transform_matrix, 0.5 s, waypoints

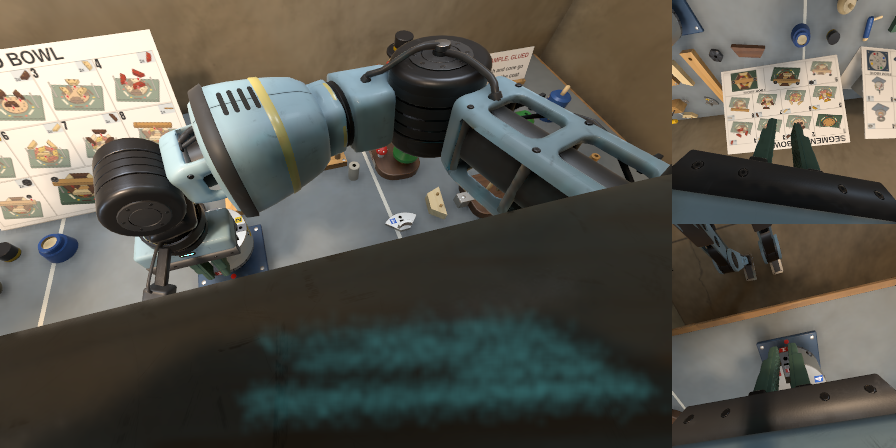R 322 118 106, 0 0 -100, -1 100 0, 13. L 467 380 315, 58 -1 -82, 30 94 19, 21. Base. Head -15 60. Camera 110 -17 540, 48 -13 -87, -26 -97 0
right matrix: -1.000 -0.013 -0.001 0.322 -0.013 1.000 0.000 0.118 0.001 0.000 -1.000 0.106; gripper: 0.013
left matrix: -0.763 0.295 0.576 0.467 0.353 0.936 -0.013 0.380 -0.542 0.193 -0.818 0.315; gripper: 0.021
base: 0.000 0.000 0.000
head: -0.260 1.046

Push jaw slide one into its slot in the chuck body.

right matrix: -1.000 -0.012 -0.001 0.328 -0.012 1.000 0.000 0.118 0.001 0.000 -1.000 0.106; gripper: 0.000
left matrix: -0.762 0.295 0.576 0.467 0.353 0.936 -0.013 0.380 -0.543 0.193 -0.817 0.315
